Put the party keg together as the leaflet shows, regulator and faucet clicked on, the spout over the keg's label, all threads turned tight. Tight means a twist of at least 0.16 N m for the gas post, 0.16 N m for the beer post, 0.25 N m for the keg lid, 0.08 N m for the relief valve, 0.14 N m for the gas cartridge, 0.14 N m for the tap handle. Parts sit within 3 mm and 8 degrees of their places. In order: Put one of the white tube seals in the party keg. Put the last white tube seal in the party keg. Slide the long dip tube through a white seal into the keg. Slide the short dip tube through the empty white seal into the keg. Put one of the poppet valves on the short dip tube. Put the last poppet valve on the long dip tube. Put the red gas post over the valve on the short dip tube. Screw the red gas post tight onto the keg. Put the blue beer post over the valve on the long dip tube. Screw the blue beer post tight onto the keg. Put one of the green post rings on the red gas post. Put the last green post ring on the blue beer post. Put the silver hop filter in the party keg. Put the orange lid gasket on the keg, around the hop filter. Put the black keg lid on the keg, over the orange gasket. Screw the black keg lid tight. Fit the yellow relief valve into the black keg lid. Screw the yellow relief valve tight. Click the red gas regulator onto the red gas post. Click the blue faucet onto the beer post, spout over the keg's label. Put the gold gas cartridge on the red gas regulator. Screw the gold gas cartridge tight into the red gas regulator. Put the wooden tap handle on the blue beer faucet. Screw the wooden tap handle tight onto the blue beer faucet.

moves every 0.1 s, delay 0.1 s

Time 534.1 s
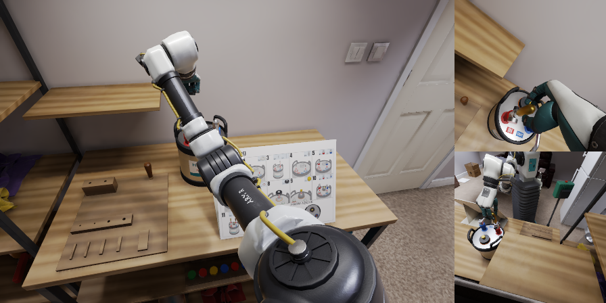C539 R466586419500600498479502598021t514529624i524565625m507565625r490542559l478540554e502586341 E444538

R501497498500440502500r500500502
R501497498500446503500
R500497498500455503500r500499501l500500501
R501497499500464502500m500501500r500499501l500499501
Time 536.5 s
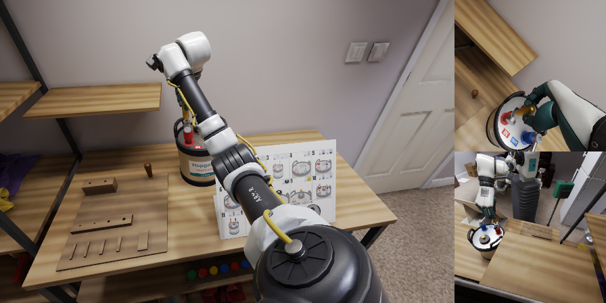C539 R466585419499600500470500595015t514532624i524561625m506562625r490541557l478541552e505586342 E444538

R500498498499562499500t502510497r499501499
R500498498499555499500
R501498497500546499500
R501498497500537499500
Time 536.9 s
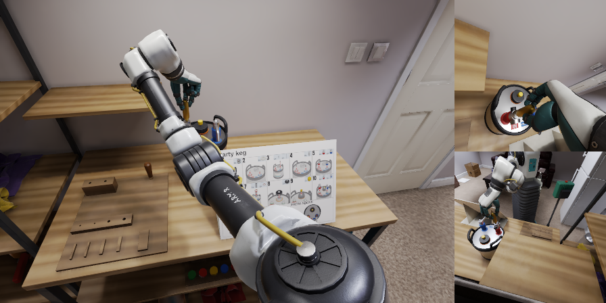C539 R466585419499600500548501588015t515532624i524561626m506562625r490542556l478542551e486579337 E444538

R501498498500532499500
R501498498499521500500t500505499i500497499m500497499
R501498497500499500500t500501500i500499500m500499500
R501498497500480500500t500498500i500502500m500502500
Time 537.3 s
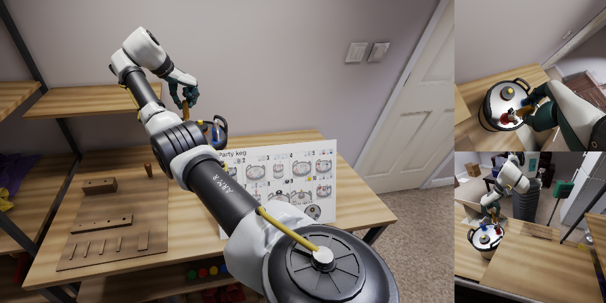C539 R466585419500600500580500560015t515532624i524561626m506562626r489542556l478542551e478566336 E444538

R501498497500470500500t500497500i500504500m500504500
R501498498500464500500
R501498498500453500500m500502500
R501498498500444500500r500500501l500500501
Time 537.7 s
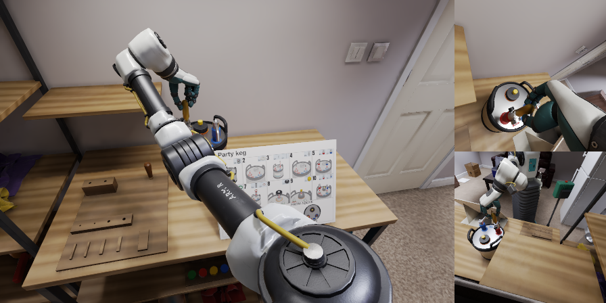C539 R466585419500600500550500586022t515529625i524565626m506566626r489542556l478542551e487581337 E444538

R501497498500439500500r500500503l500498504
R501497499501437501500r500499503l500499503
R501497499500437501500r500498507l501498505
R501497498500437501500l501500503
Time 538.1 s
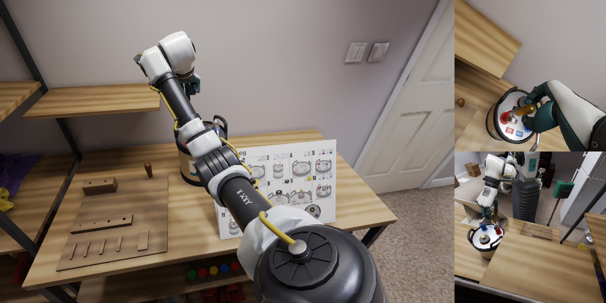C539 R466585419501600500484500599022t515529625i524565626m506566626r490542559l478540554e501586341 E444538

R500497498500439501500m500499500r500500504l500500503
R500497499500443501500t500506500i500494500m500494500r500500503l501499503
R500497499500453502500
R500497499500462501500i499494500m500494500
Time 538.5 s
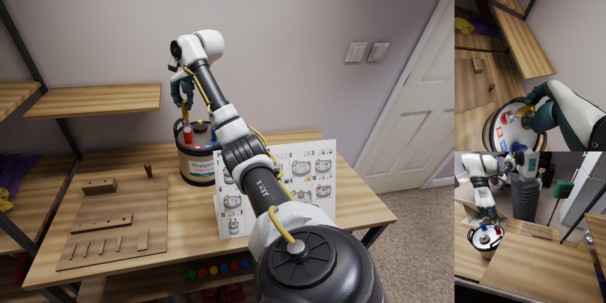C539 R466585419501600500418501557020t515529625i524565626m506565626r490541564l478540558e512580345 E444538

R501498499500467501500t500503499i499498499m500498499l500500501
R501498498500475500500t500507498i499497499m500497498r500500499l500501499
R501498497500496500500t500511496i499495498m500496497r500500497l501500497
R501498497500517500500t500508497i499496498m500497498l501500497
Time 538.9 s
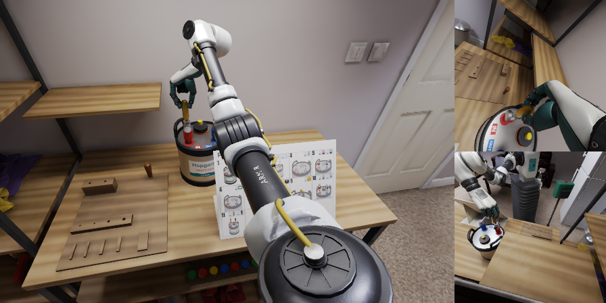C539 R466585419500600500401500515015t516531625i524562626m506562626r490540566l479539559e507567348 E444538

R501498497500530500500r500500497l501500497
R501497497500536500500t501507498m500496499r500500497l500500498
R500497497501544500500l500500498
R499497497501552500500r500500497l500501498
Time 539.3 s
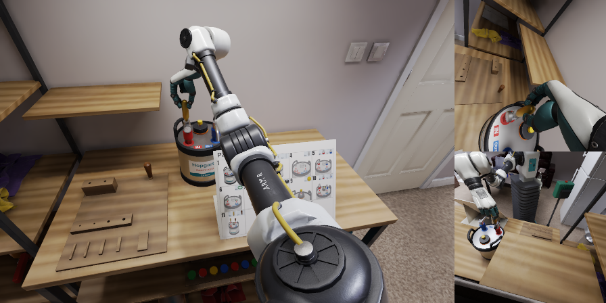C539 R466585419500600500410500544015t514532624i524562625m506563625r490540562l479539555e512577346 E444538

R499498497500558500500t501507498i499495499m500495498
R500497498500562501500t501509498m500494498r500501497l501501498
R500498498500564500500l500501498
R500498498500563500500r500501498
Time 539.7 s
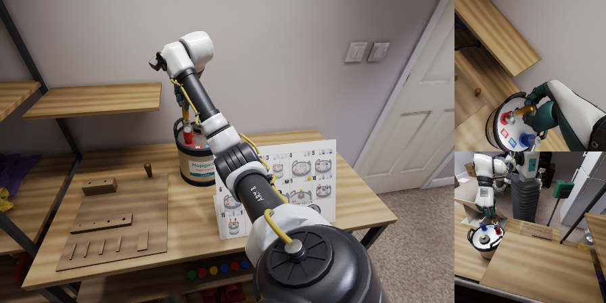C539 R466585419499600500463500593014t514532624i524561625m506562626r490540559l479540553e507586342 E444538

R500498498499562499500t502510497r500501498l500501499
R500498498499559499500l500501499
R500497497499550499500
R500497497500540499500t501508498r500501499
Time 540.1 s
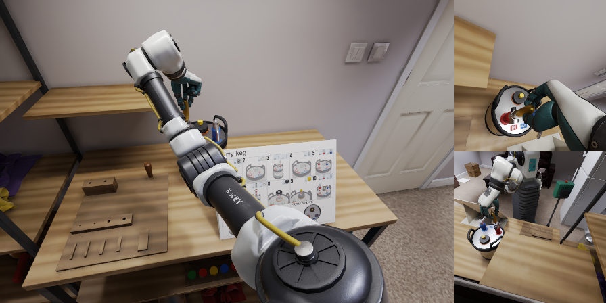C539 R466585419499600500542501591014t515533624i524561625m506562626r490541557l478541551e487581337 E444538

R501498498500533499500t501509498
R500498498500528499500t501507498i499496499m500496498
R501498497500509500500t501503499i500499499m500499499
R500498497500487500500t500499500i500501500m500501500r500499500
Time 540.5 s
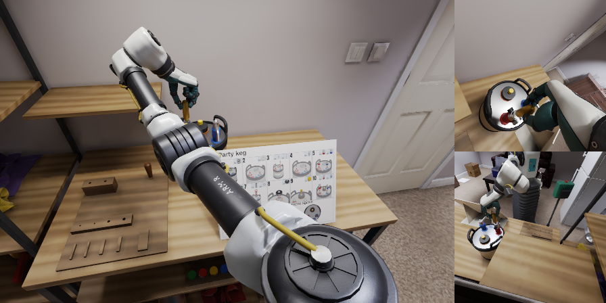C539 R466585419500600500579500561014t514532624i524561625m506562626r490542556l478542551e478567336 E444538

R501498497500472500500t500497500i500503500m500503500
R501497497500466500500t500497500i500503500m500503500
R501498498500458500500
R501498499500448500500t500499500
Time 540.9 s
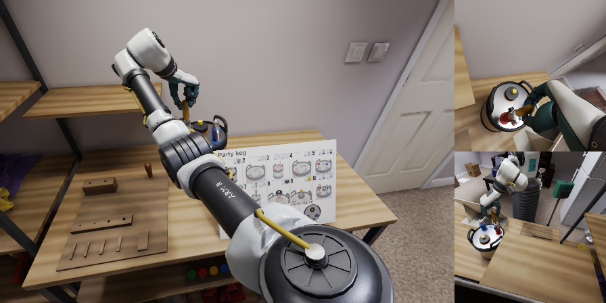C539 R466585419500600499561500579020t515530624i524565626m507565626r490541556l478542551e482576336 E444538

R501498499500440500500m500501500r500500501l500500501
R502497498501438501500r500499502l500498504
R501498498500437501500m500500499r500499506l500499503
R501498498500437501500t500499500m500499500r500499504l501498505
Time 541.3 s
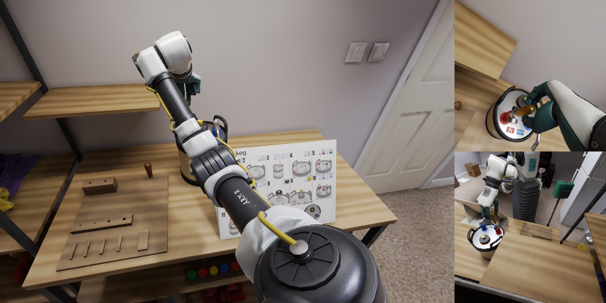C539 R466585419501600500492500600022t515529624i524565625m507566626r490541557l478541552e499586340 E444538

R500497498500438501500m500499500l500500503
R500497498500440501500t500502500i500497500m500498500r500500505l501499505
R500497499500448501500t500505500i500495500m500494500
R500497499499458502500i500495500
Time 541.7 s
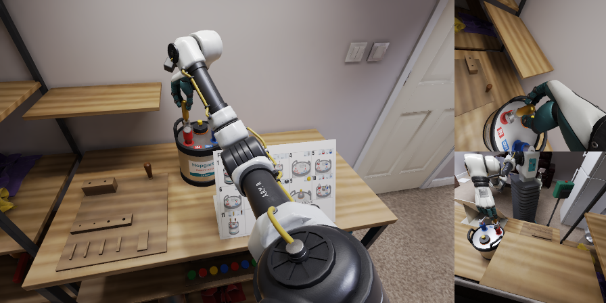C539 R466585419501600500422501563022t515528624i524565625m507565626r490540562l478540557e513581345 E444538

R501498499500465501500t500504500i500495500m500494500
R501498498500469501500t500503499i499498499m500499499
R501498498500487500500t501508497i499497498m500498498r500501498l500500498
R501498497500510500500t501511497i499496498m500498498r500500497
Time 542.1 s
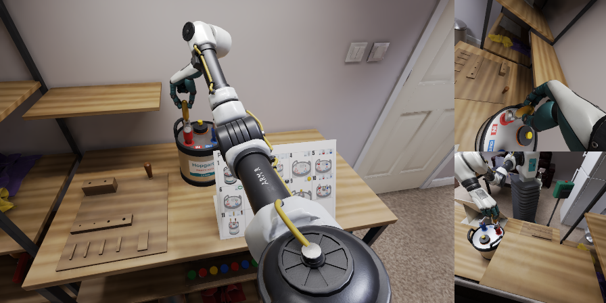C539 R466585419500600500401500517015t515531625i524561626m506561626r490540566l479539560e507569347 E444538

R501498497501527500500t500510497l501500497
R501497496501533500500i499494499m500496499r500500497
R500497497500541500500t502509498r500500497l501501497
R499498497500550500500m499495498
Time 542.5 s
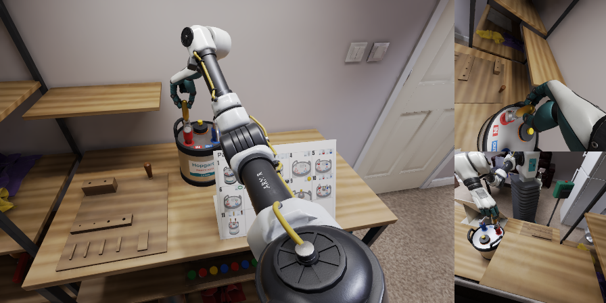C539 R466585419500600500408500539014t514533624i524562625m507562625r491540563l479539557e512576346 E444538

R499498497500557500500r500500497l500500498
R499498497500561500500l500500498
R500498498500563500500r499501497l500500498
R499498498500564500500
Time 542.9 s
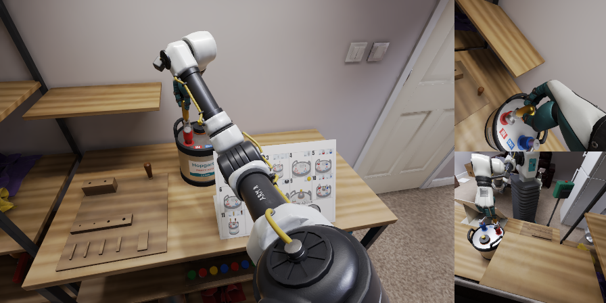C539 R466585419500600500455500589014t514533624i524561626m506562625r491540559l479540554e508586343 E444538

R500498498499563500500l500501498
R500498498499561499500
R500498498499554499500r500501499
R500498497500543498500
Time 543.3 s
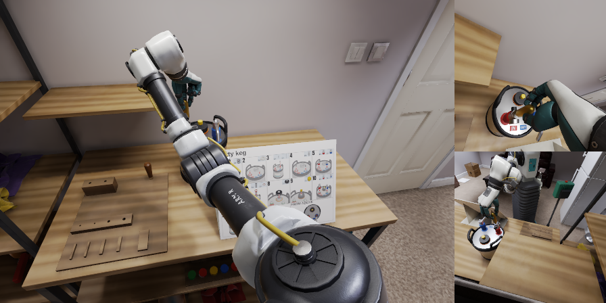C539 R466585419498600500536501593014t515532624i524561626m506561625r490541557l479541552e489582338 E444538

R500498497500535499500t502508498m500497499r500501499l500501499
R500498498500532499500t502507498i499495498r500502499
R500498498500524500500t502506498m501498499r500501500
R500498497500513500500l500500501
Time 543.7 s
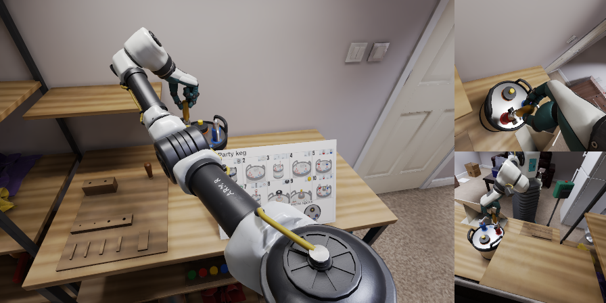C539 R466585419500600500577500563014t515532624i524561626m506561625r490542556l478542551e479568336 E444538

hold
hold
R501498498500498500500
R501498498500488500500t501503500i499498500m500499500
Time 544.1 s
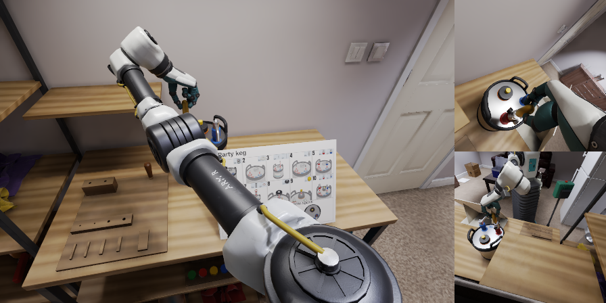C539 R466585419500600500584500554014t515532624i524561625m507562625r490543557l478542552e477563336 E444538

R501497497500477500500t500499500i500501500m500501500
R501497497500470500500t500498500i500502500m500503500
R501498498500467500500t499497500i500502500m500503500
R501498498500458500500
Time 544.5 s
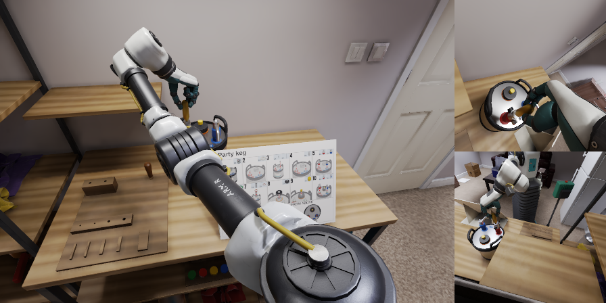C539 R466585419500600500569500573017t515531624i525564626m507563625r490543557l478542552e481573336 E444538

R501498498500448500500i500501500
R501497498501441500500r500499502l500500501
R501497499501438501500l501499502
R501497498500437501500r500498503l501498503
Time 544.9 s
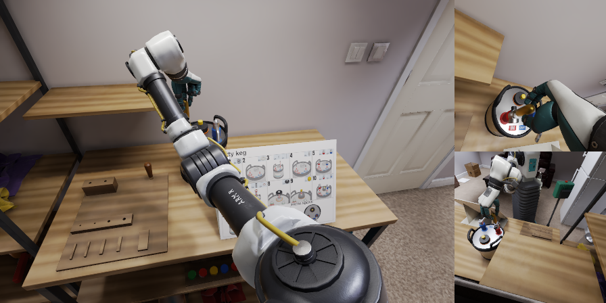C539 R466585419501600500513500599021t515529624i524565626m507565625r490542557l478542552e494585339 E444538

R501497498500437500500r500498503
R501497498500438501500i499500500r500499504l500499504
R500498499499441501500t500503500i499497500m500498500r500500506l500499505
R500498499499449501500t500505500i499494500m499500500
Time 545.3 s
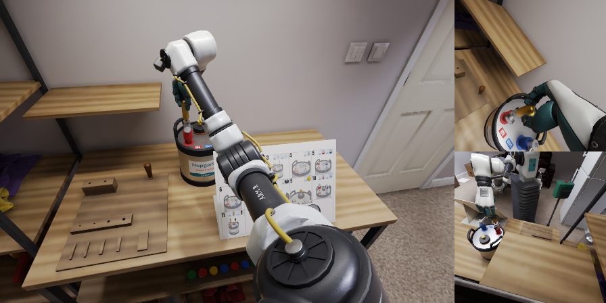C539 R466585419501600500428500570021t515529624i524565626m507565625r490540562l478539556e513581345 E444538

R500497499500458501500t500505500
R501497499500466501500t500501500m500499500
R501498499500469501500t500505498m500497499
R501498498500487501500t500509497i499496498m500495499r500500497l501501498
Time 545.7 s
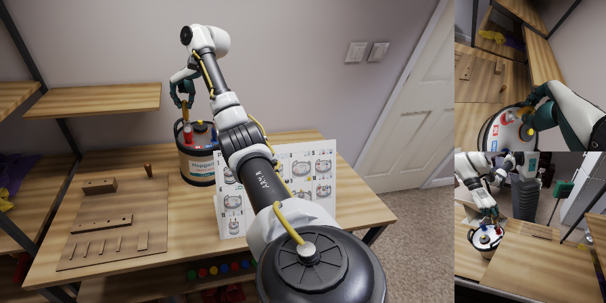C539 R466585419500600500404500527017t516531625i524562626m506565625r490541566l478539559e509572347 E444538

R501498497501510500500t500511497i499495498
R501498497501527499500t500510497l501501497
R501498497500533500500t500507498r500500497l501500498
R500498498500541500500l500500498
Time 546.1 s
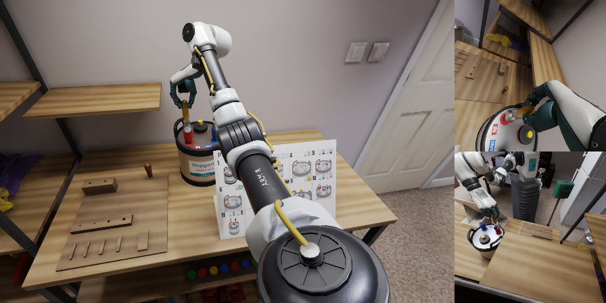C539 R466585419500600500404500529014t514532624i524561626m506562625r490541563l479540557e510573347 E444538

R500498498500549500500t501507499r500500497l500500498
R499498498500557500500r500500497l500500498
R500498498500561500500t502508498m500496498l500501498
R500498498500563500500t502509497i499494498r500501497l500501498
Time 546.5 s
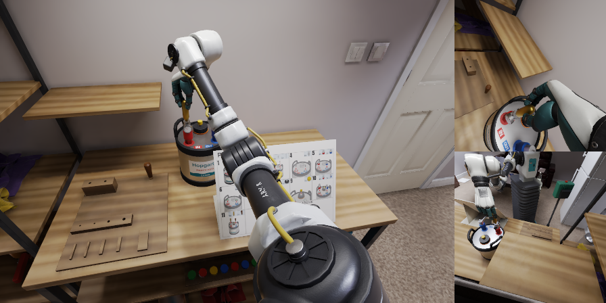C539 R466585419500600500438500579015t514532624i524561626m506562625r490540560l479540555e511584344 E444538

R500498498500563500500t502510497l500501498
R500498498500562499500l500501498
R500498498500561499500r499501499
R500498497500554499500r499501499
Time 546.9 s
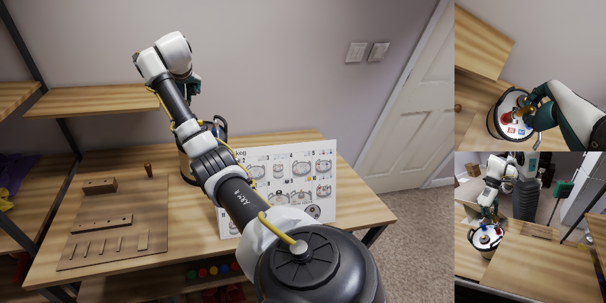C539 R466585419499600500516500599014t515532624i524561626m506562625r490541557l478541552e494585338 E444538

R500498497500543499500
R501498498500535499500t501508498r500501499
R501498498500532500500
R501498498500517500500t501504499i499497499m500498499
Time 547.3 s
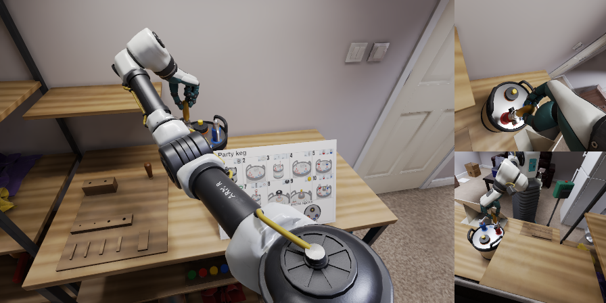C539 R466585419500600500570500571014t515533624i524561626m506562625r490542556l478542551e481572336 E444538

R501498497500495500500t500500499i500501500m500501500r500499500
R501498497500476500500t500498500i500503500m500503500
R501498497500469500500t500497500i500503500m500503500
R501498498500462500500
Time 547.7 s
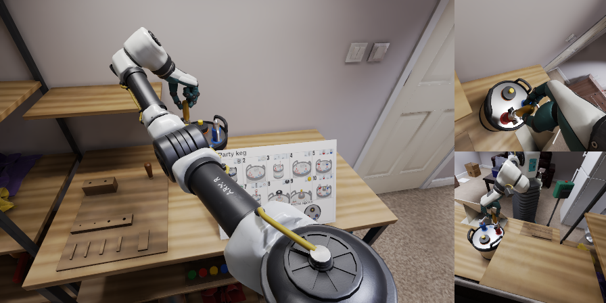C539 R466585419500600500572500569017t515531624i524563626m506563625r490542556l478542551e480572336 E444538

R501498498500452500500m500499500
R501498498500443500500t500499500i500501500m500499500r500499502l500499501
R501497498501438500500t500499500r500499504l500499503
R501497499501437501500m500501500l500499503
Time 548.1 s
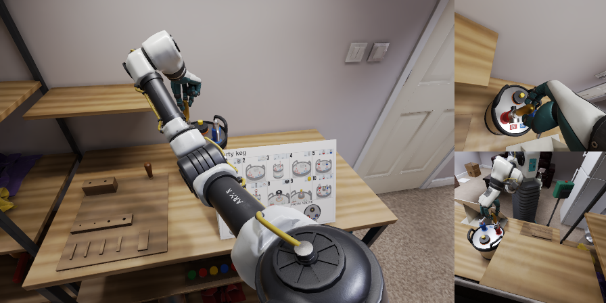C539 R466585419500600499521501598021t515529624i524565626m506564625r490541557l478541551e492584338 E444538

R501497499500437501500
R501497498500438501500r500500502l500500502
R500497498500439501500r500500502
R500498499500446501500t500504501i500494500m500496501r500500506l501499505
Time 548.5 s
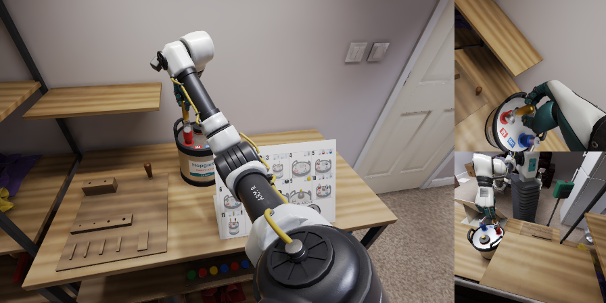C539 R466585419501600500441501581022t515529624i524566626m506565625r490541560l478540555e510584344 E444538

R500497499500455501500t500504500
R500498499500463501500t500505500i500494500m500496500
R500498499500467501500t500502499i499498499m500499499
R501498498500478501500t500507498i499496498m500498498r500500499l500500499
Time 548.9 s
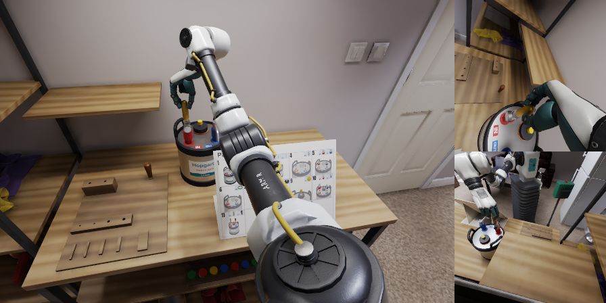C539 R466585419500600500405500531016t515531625i524562626m506562626r490540566l479539559e510574347 E444538

R501498497500501500500t500511497i499495498m500496498r500500497l500500497
R501498497500521500500t500512497l501500497
R501498497500531500500r500500497
R501498497500538500500r500500497l501501498
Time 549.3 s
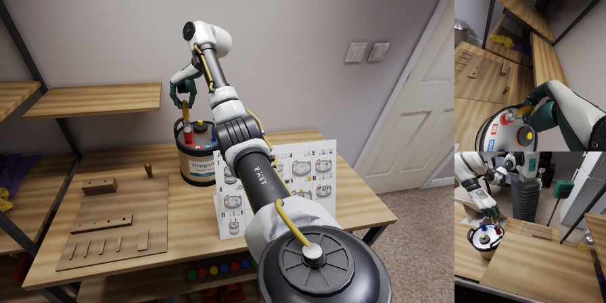C539 R466585419500600500403500524015t514532624i524561625m506562625r490541564l479539557e509571347 E444538

R500498497500546500500t502510497l501500498
R499498498500554500500i499494498m500495498r500500497l500500498
R499498498500560500500r500500497l500500498
R499498498500563500500
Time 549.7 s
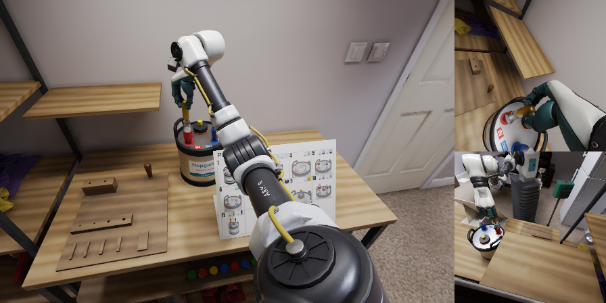C539 R466585419500600500432500573014t514532624i524561625m506563625r490540561l479540555e513583344 E444538

R500498498500564500500r500501497l500501498
R500498498500564499500
R500498498499561499500
R500498497499557499500i498495499r499501499l500501499
